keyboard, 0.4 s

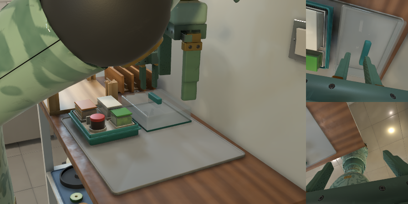R 37 181 544, 0 100 0, 26 0 -97, 110. L -8 387 1102, 0 100 -3, 88 1 47, 29. Base. Camera 503, 0 38 93, 100 -1 0

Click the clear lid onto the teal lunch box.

L> d15 f6 w4
